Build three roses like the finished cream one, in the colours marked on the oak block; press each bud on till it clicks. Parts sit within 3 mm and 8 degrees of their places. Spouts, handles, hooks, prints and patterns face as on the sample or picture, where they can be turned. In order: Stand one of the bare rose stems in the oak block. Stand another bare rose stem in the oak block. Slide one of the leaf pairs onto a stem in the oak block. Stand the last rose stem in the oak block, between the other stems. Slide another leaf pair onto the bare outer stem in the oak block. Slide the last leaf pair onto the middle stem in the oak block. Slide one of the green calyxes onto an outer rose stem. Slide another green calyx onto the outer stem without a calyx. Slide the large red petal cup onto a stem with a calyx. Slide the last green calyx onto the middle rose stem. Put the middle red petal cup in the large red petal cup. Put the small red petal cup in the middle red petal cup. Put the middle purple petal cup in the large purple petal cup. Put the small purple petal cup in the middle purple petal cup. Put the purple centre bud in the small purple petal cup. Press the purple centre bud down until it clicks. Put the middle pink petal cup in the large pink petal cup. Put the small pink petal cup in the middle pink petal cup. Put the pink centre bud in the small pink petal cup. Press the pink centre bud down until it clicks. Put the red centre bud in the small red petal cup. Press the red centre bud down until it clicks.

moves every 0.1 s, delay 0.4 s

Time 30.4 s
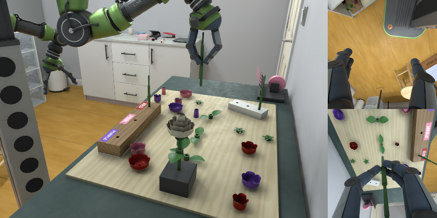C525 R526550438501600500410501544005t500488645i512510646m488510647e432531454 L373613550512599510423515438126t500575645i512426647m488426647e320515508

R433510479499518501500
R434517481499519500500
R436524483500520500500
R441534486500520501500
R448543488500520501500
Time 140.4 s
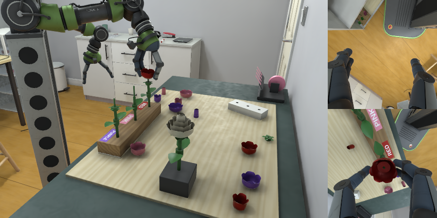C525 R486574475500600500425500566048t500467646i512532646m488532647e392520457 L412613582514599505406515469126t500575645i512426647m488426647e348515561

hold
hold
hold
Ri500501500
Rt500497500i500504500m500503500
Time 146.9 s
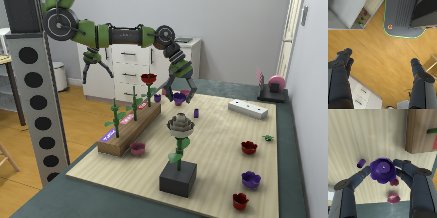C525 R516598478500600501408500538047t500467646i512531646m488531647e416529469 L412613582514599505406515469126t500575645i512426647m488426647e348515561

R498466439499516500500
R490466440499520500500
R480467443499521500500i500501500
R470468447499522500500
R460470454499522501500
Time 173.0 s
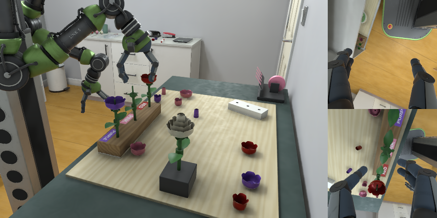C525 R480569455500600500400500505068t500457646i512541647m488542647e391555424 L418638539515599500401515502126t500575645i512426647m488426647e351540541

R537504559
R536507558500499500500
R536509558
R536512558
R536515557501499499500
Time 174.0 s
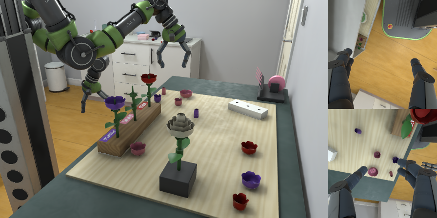C525 R511572503499600499400499504068t500457646i512541647m488542646e430548452 L419638539515599500401515502126t500575645i512426647m488426647e351540541

R520548533501499499500
R512551520
R505550508501499499500
R501542501
R499532498
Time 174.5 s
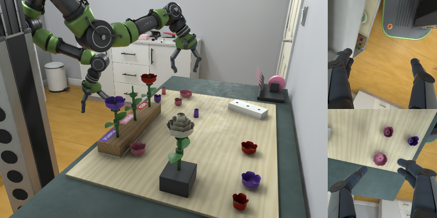C525 R524584524499600499400499503068t500457646i512541647m488542646e442538466 L419638539515599500401515502126t500575645i512426647m488426647e351540541

R499519498
hold
R499503499
hold
hold
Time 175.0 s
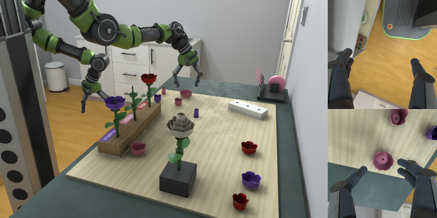C525 R527602527500600500400500502068t500457646i512541647m488542646e446533470 L419638539515599500401515502126t500575645i512426647m488426647e351540541

hold
hold
hold
hold
R498498498
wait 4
R499502499
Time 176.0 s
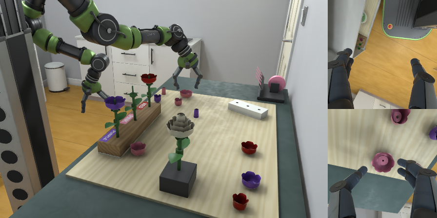C525 R527603527500600500400500502068t500457646i512541647m488542646e446533470 L419638539515599500401515502126t500575645i512426647m488426647e351540541

R499506499
R499511499
R498515499500499500500
R498519499
R499519499t500504500i500496500m500496500
R499516499t500505500i500495500m500495500
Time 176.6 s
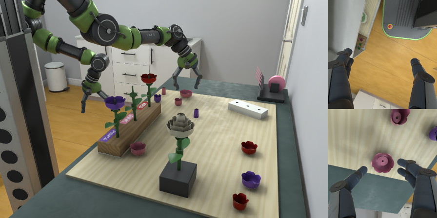C525 R526604527500600500400500502068t500457646i512541647m488542646e446533470 L419638539515599500401515502126t500575645i512426647m488426647e351540541

R499512499t500505500i500495500m500495500
Rt500505500i500495500m500495500
Rt500505500i500495500m500495500
Rt500503500i500498500m500498500
Rt500505499i500496499m500496500
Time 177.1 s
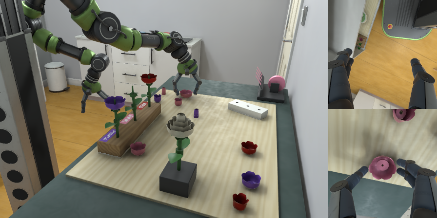C525 R526611527500600500400500501062t500460646i512539647m488539646e447532471 L419638539515599500401515502126t500575645i512426647m488426647e351540541

Rt500505499i500496499m500496500
Rt500505499i500496499
Rm500497500
Rt500501500i500499500
Rt500499501i500501501m500499500
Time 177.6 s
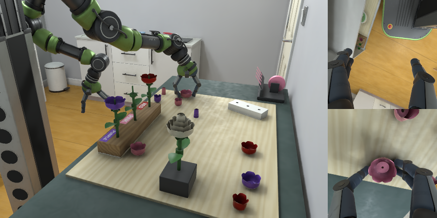C525 R526613527500600500400500501051t500465646i512533647m488534647e448531472 L419638539515599500401515502126t500575645i512426647m488426647e351540541

Rm500501500
R499496499t500498500
R499491499
R498481498500502500500
R497469496500505500500i500501500
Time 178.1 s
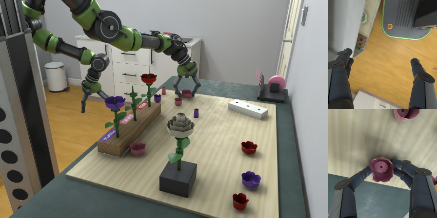C525 R526613527500600500400500501044t500470645i512530646m488530647e448531472 L419638539515599500401515502126t500575645i512426647m488426647e351540541

R493458490500507500500m500501500
R489449482500510500500
R482446472500511500500
R478445464500512500500
R474449457500513501500
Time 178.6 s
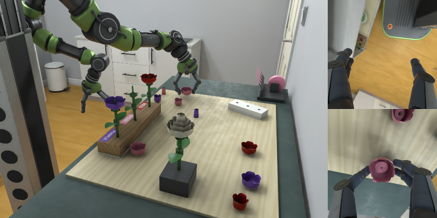C525 R526608527500600500400500503047t500468645i512531647m488531647e446533470 L419638539515599500401515502126t500575645i512426647m488426647e351540541

R471453452500513501500
R468458449500513501500
R467462446499513501500t500499500
R466465444499513501500
R465469443499513501500
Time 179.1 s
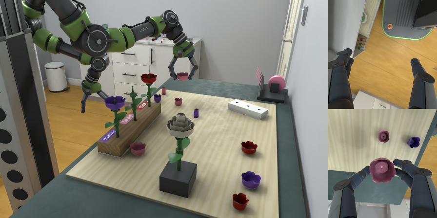C525 R520587516501600500402501518047t500468645i512532647m488532647e438542462 L419638539515599500401515502126t500575645i512426647m488426647e351540541

R465472442499513500500
R464475441499514500500
R464477440499514501500
R463480440499514501500
R464484439499513501500
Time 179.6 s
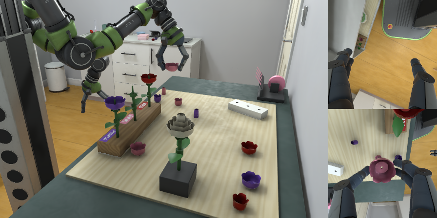C525 R507572495500600501407500536048t500467645i512532647m488532647e428549451 L419638539515599500401515502126t500575645i512426647m488426647e351540541

R464488440499513500500
R466492443499512500500
R469498450500511501500
R476503461500509501500
R484508473499506501500
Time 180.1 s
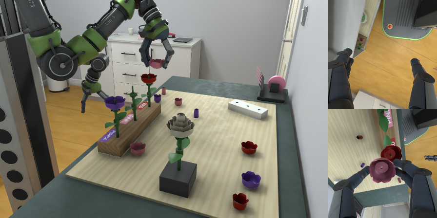C525 R492563471500600501415500553048t500467645i512532647m488532647e417554440 L419638539515599500401515502126t500575645i512426647m488426647e351540541

R491509485499504500500
R496506493
hold
hold
hold
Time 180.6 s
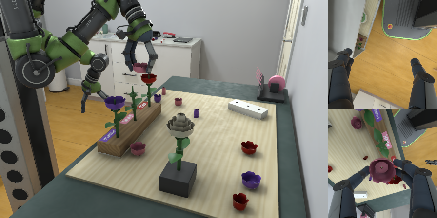C525 R480562452500600501423499564048t500467645i512532647m488532647e405556431 L419638539515599500401515502126t500575645i512426647m488426647e351540541

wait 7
R500501500
hold
hold
hold
R498502499
R495505497
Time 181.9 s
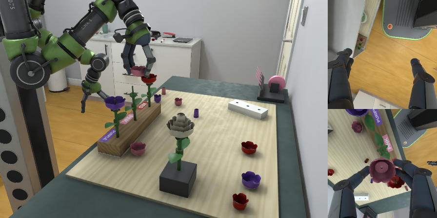C525 R479563451500600500425500566048t500467645i512532647m488532647e403556429 L419638539515599500401515502126t500575645i512426647m488426647e351540541

R490508493
R485510489
R484511488
R486511490
R491510494
R496509497
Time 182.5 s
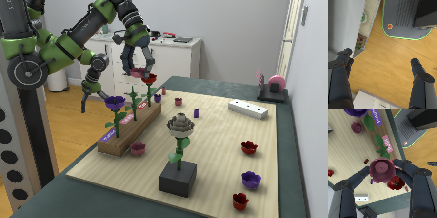C525 R478565450500600500425500566048t500467645i512532647m488532647e400556428 L419638539515599500401515502126t500575645i512426647m488426647e351540541

R499509499
R500509499
R500509500
R501509500
hold
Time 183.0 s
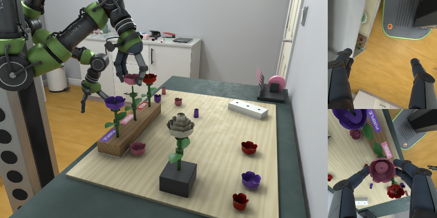C525 R474569446500600500425500566048t500467645i512532647m488532647e393555425 L418638539515599500401515502126t500575645i512426647m488426647e351540541

R500503499
hold
hold
hold
R500504500
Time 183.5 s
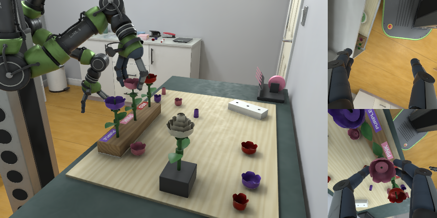C525 R474573446500600500425500566048t500467645i512532647m488532647e391555424 L419638539515599500401515502126t500575645i512426647m488426647e351540541

R501508500
R502511500
R502511500
R501508500
hold
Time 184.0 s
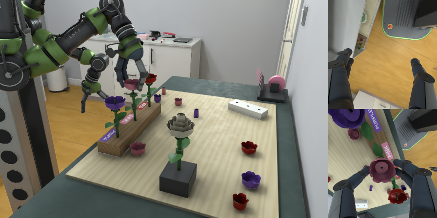C525 R474574446500600500425500566048t500467645i512532647m488532647e391555424 L419638539515599500401515502126t500575645i512426647m488426647e351540541

hold
hold
hold
Rm500501500
Rt500497501i500503500m500504500
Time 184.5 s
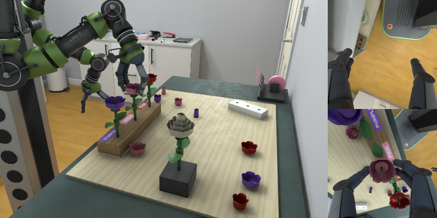C525 R475577446500600500425500566048t500467645i512532647m488532647e390555423 L419638539515599500401515502126t500575645i512426647m488426647e351540541

Rt500494501i500506500m500506500
Rt500493500i500507500m500507500
hold
hold
Rm500501500
hold
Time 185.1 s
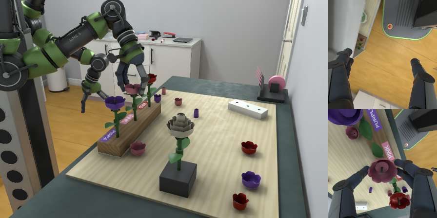C525 R475577446500600500425500566056t500463646i512536647m488536647e390555423 L419638539515599500401515502126t500575645i512426647m488426647e351540541

R500497500
R500491500
R504482498t500505500i500495500m500495500
R511474496
R524472491t500505500i500495500m500495500
R540476485t500503500
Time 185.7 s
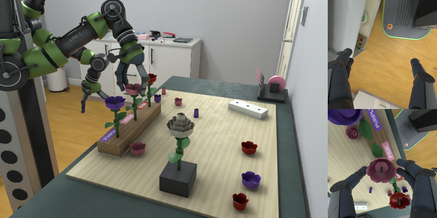C525 R475577446500600500425500566063t500459645i512539647m488539647e390555423 L419638539515599500401515502126t500575645i512426647m488426647e351540541

R553485480
R562494477
R565501475
R566507475
R566511475
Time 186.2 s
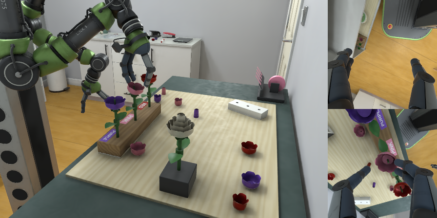C525 R481568444500600500425500566053t500465645i512534647m488535647e399556428 L418638539515599500401515502126t500575645i512426647m488426647e351540541

R565515475
R564517476500499499500
R564520476
R563523477
R562525477
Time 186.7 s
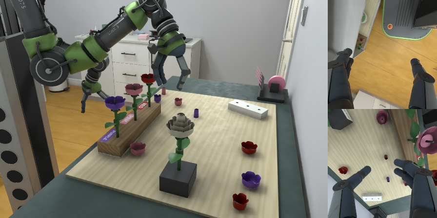C525 R507569434499600500425499566052t500465645i512534647m488534647e420554432 L419638539515599500401515502126t500575645i512426647m488426647e351540541

R561528478
R560531478
R557534479
R554538480
R547540483
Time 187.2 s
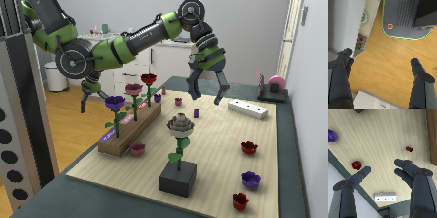C525 R534577424499600500424499565052t500465645i512534647m488534647e439548431 L419638539515599500401515502126t500575645i512426647m488426647e351540541

R538540487
R526536491
R515530496
R506521499
hold
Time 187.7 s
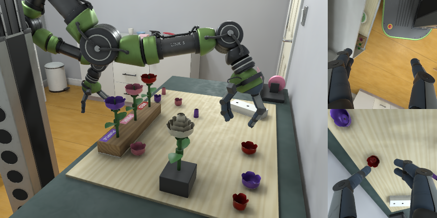C525 R557591415499600500424499565051t500465645i512534647m488534647e458536428 L419638539515599500401515502126t500575645i512426647m488426647e351540541

hold
hold
R499500500
hold
hold
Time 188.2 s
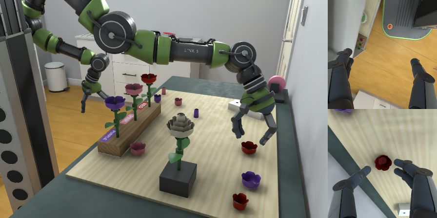C525 R565603412499600500424499565051t500465645i512534647m488534647e467529427 L419638539515599500401515502126t500575645i512426647m488426647e351540541

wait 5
R498499500
hold
hold
hold
R499502501
R499506501
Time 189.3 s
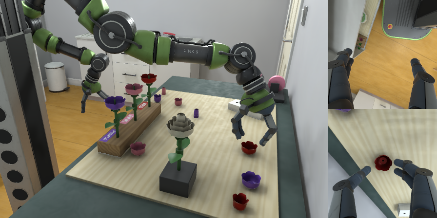C525 R565603413500600500424500565051t500465645i512534647m488534647e467529427 L419638539515599500401515502126t500575645i512426647m488426647e351540541

R499511501
R499515501
R500514500
R500511500t500504500i500496500m500496500
R499507500t500505500i500495500m500495500
Rt500505500i500495500m500495500
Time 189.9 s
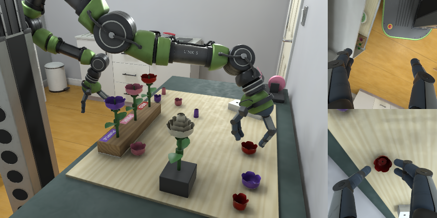C525 R564605413500600500424500565051t500465645i512534647m488534647e467529427 L419638539515599500401515502126t500575645i512426647m488426647e351540541

Rt500505500i500495500m500495500
Rt500505500i500495500m500495500
Rt500501500i500494500m500495500
Rt500502499i500498499m500498499
Rt500505499i500497499m500497499
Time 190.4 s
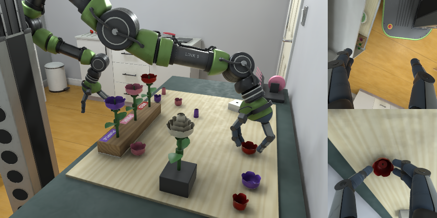C525 R565609413500600500424500565043t500470645i512530647m488530647e469527427 L419638539515599500401515502126t500575645i512426647m488426647e351540541

Ri500498499m500498499
R499496500t500506499i500497499
R499490500t500505499m500497499
R496480503
R491469507
R482460515
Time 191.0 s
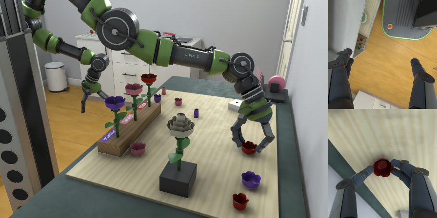C525 R564610413500600500424500565038t500472645i512527647m488527647e469527427 L419638539515599500401515502126t500575645i512426647m488426647e351540541

R471454523
R461453531500499500500
R455455536500497501500
R451458540500492501500
R449461542500485501500
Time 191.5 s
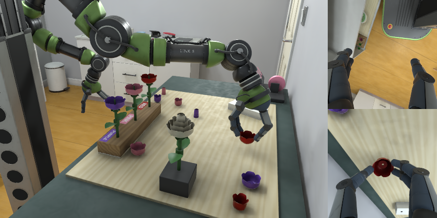C525 R562599416500600500424500565038t500472645i512528647m488528646e463532428 L419638539515599500401515502126t500575645i512426647m488426647e351540541

R448464542500480501500
R447465543500477501500
R446467544500476501500
R445469544500476501500
R445471545500476501500
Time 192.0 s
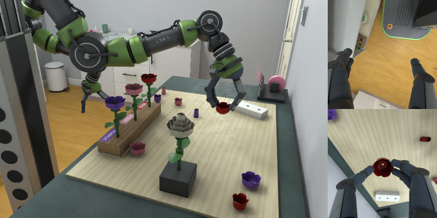C525 R543582431501600500418500557038t500472645i512528647m488528646e447544433 L419638539515599500401515502126t500575645i512426647m488426647e351540541

R445473545500476500500
R445474545500477500500
R444476545501481501500
R444478546501486501500
R444481546
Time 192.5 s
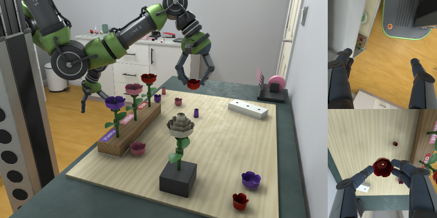C525 R522569449500600499404500527038t500472645i512528647m488528646e431551435 L419638539515599500401515502126t500575645i512426647m488426647e351540541

R447485544
R452491540
R462497532
R473504522
R484506512
